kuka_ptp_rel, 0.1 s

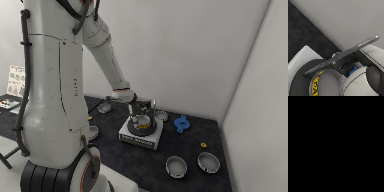R joints -17 13 135 -104 21 97, 551 79 141, 1 -22 -98, 100 6 0, 98, tips 21 7 177, 34 125 178, 9 126 178, -14 60 80, -31 59 73. Torso joints 583. Base. Camera -13 -227 671, 77 39 -50, 45 -89 0

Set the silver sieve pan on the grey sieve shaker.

PTP_REL {A1 -0.05, A2 -1.90, A3 -0.25, A4 6.52, A5 0.15, A6 -6.90}
GRIP(111.2)
SET_thumb({thumb_x -0.2, thumb_y -4.1, thumb_z 0.0})
SET_index({index_x 0.0, index_y 3.5, index_z 0.1})
SET_middle({middle_x 0.0, middle_y 3.3, middle_z 0.0})
SET_ring({ring_x 0.1, ring_y -2.2, ring_z 2.7})
SET_little({little_x -0.9, little_y 0.0, little_z 2.7})
